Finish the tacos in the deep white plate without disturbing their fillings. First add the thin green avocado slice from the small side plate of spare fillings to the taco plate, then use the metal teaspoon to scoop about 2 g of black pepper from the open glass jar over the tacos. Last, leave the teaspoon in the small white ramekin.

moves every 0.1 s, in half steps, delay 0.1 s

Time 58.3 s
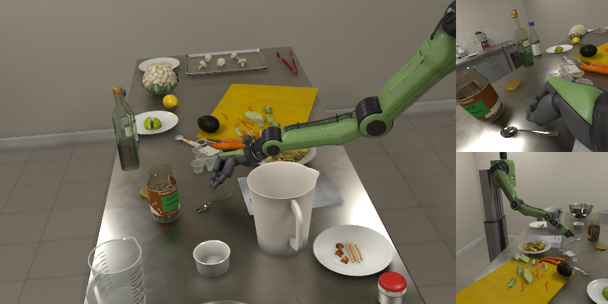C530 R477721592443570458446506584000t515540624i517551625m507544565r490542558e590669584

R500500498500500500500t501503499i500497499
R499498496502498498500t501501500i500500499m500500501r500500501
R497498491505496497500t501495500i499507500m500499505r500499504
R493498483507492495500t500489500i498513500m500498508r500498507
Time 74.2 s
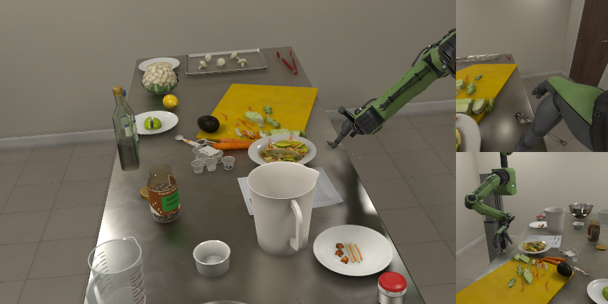C530 R582722659453581535547489587096t515490624i523601625m506601625r490540566e652652643

R477490537513478474500t500513500i500488500m500488500
R470484554519468461500t500510500i500490500m500488500
R472482568524460447500t500512500i500489500m500488500
R477484575525458439500t500513500i500489500m500488500
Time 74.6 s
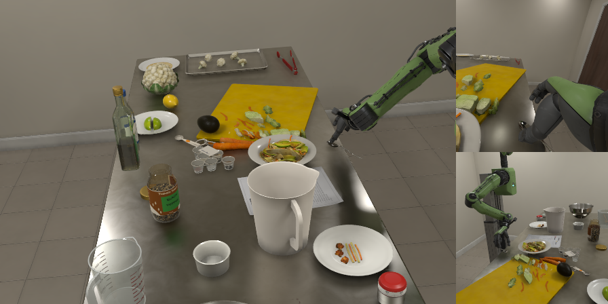C530 R578720666463585536530474592066t515505624i523586626m506587625r490540566e648649645

R493492576524460435500t500510500i500489500m500488500
R509500573522464431500t500509500i500489500m500488500
R528510570519464428500t500509500i500494500m500495500
R541518564515466427500t500501500i500498500
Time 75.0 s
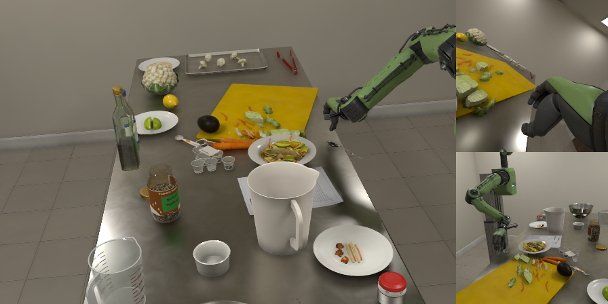C530 R578719685498589546479455586035t515520625i523570626m506570626r490540566e643642648

R554526560511466427500t500504499i500495499m500496499r500500499
R564534554507468426500t500503500i500498500m500497500r500501500
R574538550505466426500t500505499i500497499m500498499r500500499
R580540543501464427500t501511498i500496499m500496499r500500498
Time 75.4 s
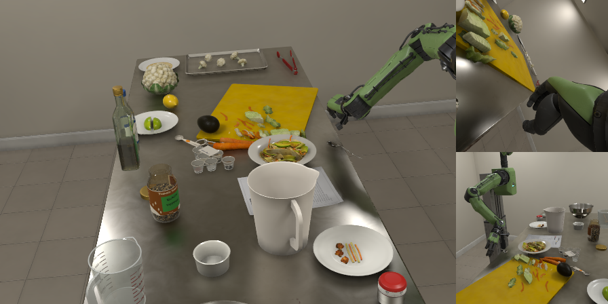C530 R590724697528579555441469575027t515524624i523566625m506567625r490540566e644641649

R579540536498462429500t500501500i500501500m500501500r500499500
R574542529494460430500m500501501r500500501
R565540524491454433500
R556538518491450435500
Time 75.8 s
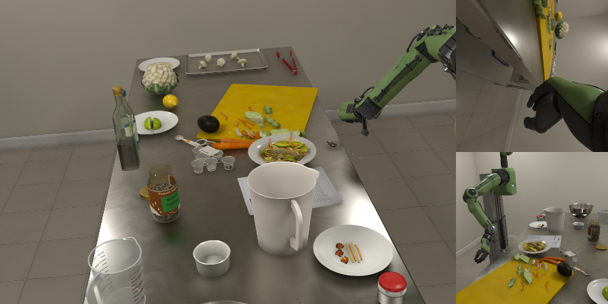C530 R607732705548558565416509554023t515529624i523566625m506567625r490540565e649642648

R547538512490446439500t500499500
R535538506489442445500
R526538501489438449500
R519536495490434454500
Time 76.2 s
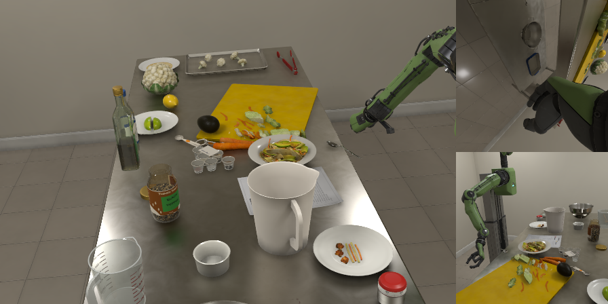C530 R617740709542543580416551517026t515527624i523567625m506567626r490540566e653645646

R512534490489430457500
R507534485492428462500
R498532479493426468500
R493528472494422475500
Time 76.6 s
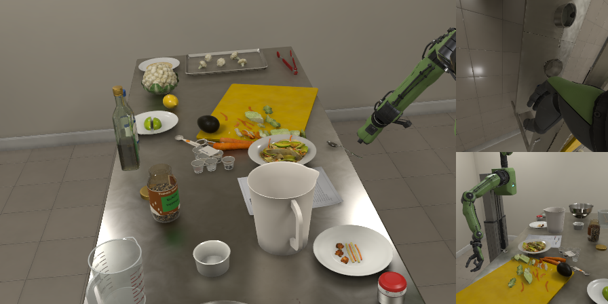C530 R619747708510540591439575474026t515527624i523567625m506567626r490540566e657648644

R489526468498420479500
R486522463503420484500
R481518456506420491500
R480512450507418497500
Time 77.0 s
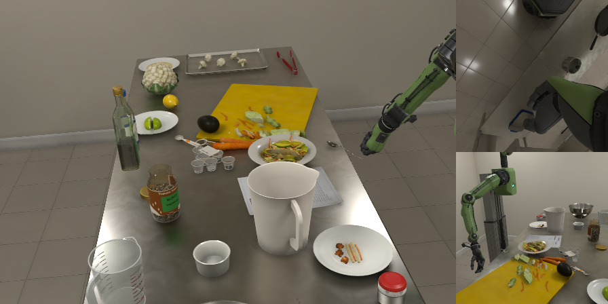C530 R614754700458543580481582446026t515527624i523567625m506567626r490540566e662652641

R481506446510418502500
R482500440513420508500
R483494436516422515500
R485486434519422520500
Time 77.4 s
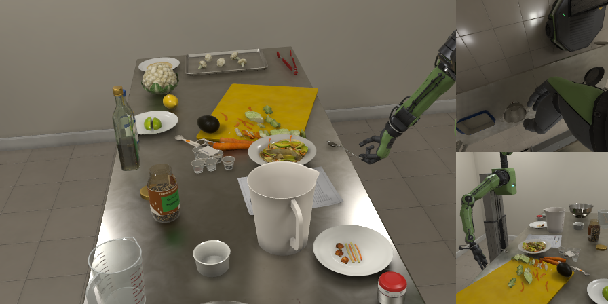C530 R609755686418535545510587451026t515527624i523567625m506567626r490540566e665655638

R488480431522424526500
R492474428525428533500
R500468429526432537500
R507462428529436542500
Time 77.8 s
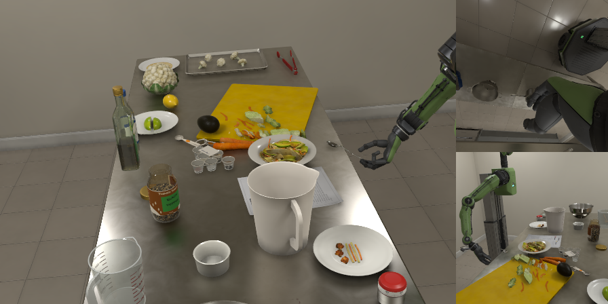C530 R606750671401515504513595470026t515526624i523567625m506567626r490540566e666658636

R513458429530438546500
R516456434530446546500
R498468453522464534500
R479482472513484519500
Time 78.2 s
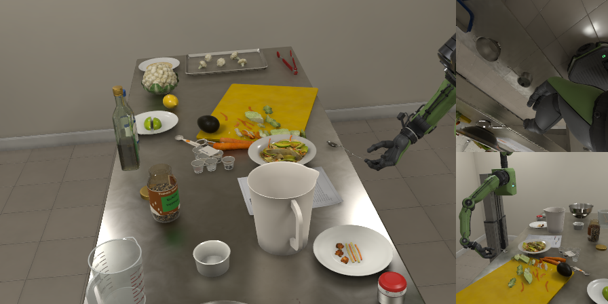C530 R609741655409488461490599493026t515526624i523567625m506567626r490540566e669662633

R476492488505494507500
R485496495
hold
R498500500
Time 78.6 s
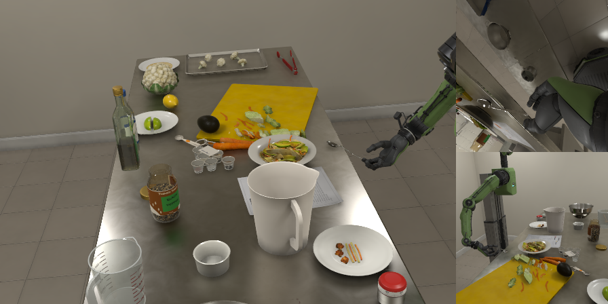C530 R605738651413483453482598498026t515526624i523567625m506567626r490540566e668662633

hold
hold
R494500499
R488502500
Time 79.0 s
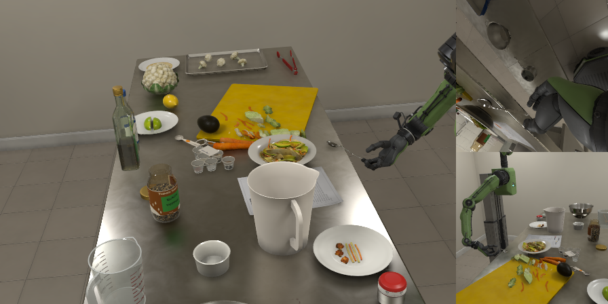C530 R604738651413483453482598498026t515526624i523567625m506567626r490540566e668662634

R478502500502502500500
R472502499
R474500495
R480500497
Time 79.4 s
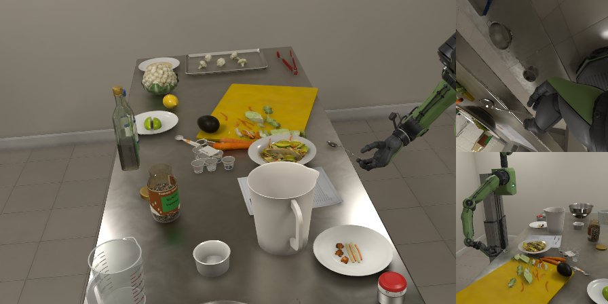C530 R600738650413483454482598499026t515526624i523567625m506567626r490540566e667662634

R488500500500500500500
R494500501
hold
R498500498
